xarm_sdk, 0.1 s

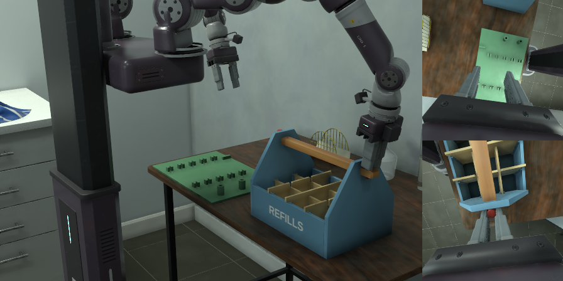R 354 -548 230, 1 20 -98, 100 -5 0, 16. L 419 103 305, -3 -35 -94, -100 5 2, 50. Base. Camera -675 -1377 701, 54 79 -30, 82 -57 -3
right.set_servo_cartesian([353.5, -548.5, 229.8, -179.7, -11.5, 86.9])
right.set_gripper_position(143)
left.set_servo_cartesian([418.7, 102.7, 305.0, 179.0, -20.7, -92.6])
left.set_gripper_position(449)
base.move(0.0, 0.0, 0.0)

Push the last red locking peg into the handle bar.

right.set_servo_cartesian([353.6, -549.3, 229.4, -179.7, -11.5, 86.9])
right.set_gripper_position(342)
base.move(0.0, 0.1, 0.0)
